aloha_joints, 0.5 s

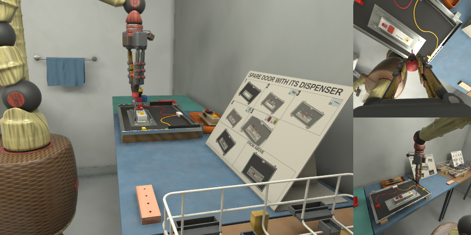R joints -2 -15 21 102 0 72 142, 446 18 184, 0 0 -100, 64 -77 0, 30. Torso joints 80. Camera 431 -1037 301, 17 95 -25, 99 -17 2
[-0.040, -0.254, 0.362, 1.784, 0.003, 1.251, 2.486, 0.23, 0.080]

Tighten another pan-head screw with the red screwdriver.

[-0.044, -0.257, 0.357, 1.780, 0.000, 1.255, 1.823, 0.00, 0.080]
